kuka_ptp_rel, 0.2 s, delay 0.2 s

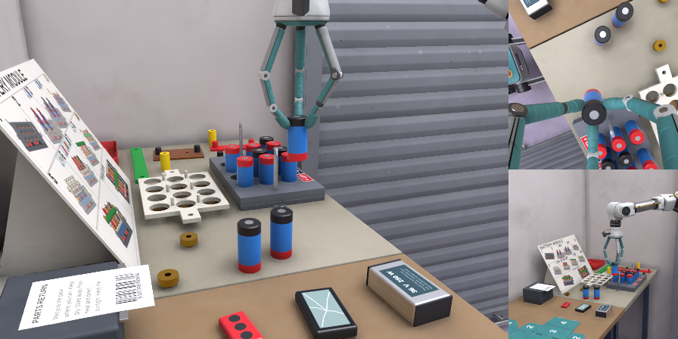R joints 135 38 -114 108 117 -82 106, 580 -149 177, 0 1 -100, 72 -69 0, 25, tips 0 -18 198, 17 10 199, -16 9 199. Torso joints 249. Base. Camera 739 512 320, -13 -94 -31, -99 13 -1

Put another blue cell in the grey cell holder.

PTP_REL {A1 0.03, A2 3.61, A3 -0.10, A4 -3.47, A5 -1.32, A6 -3.17, A7 -5.97}
GRIP(10.4)
